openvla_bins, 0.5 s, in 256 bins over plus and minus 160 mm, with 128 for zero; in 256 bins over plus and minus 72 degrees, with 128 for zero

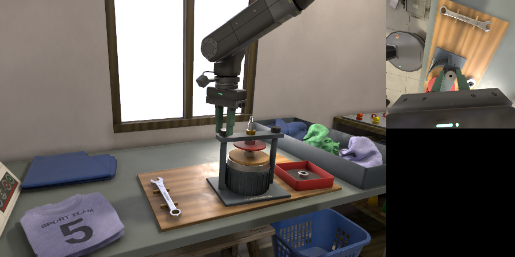R 90 4 761, -2 96 28, -68 -21 70, 28. Base. Camera 423, 2 -96 -28

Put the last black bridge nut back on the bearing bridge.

128 128 129 126 223 155 0 128 128 128
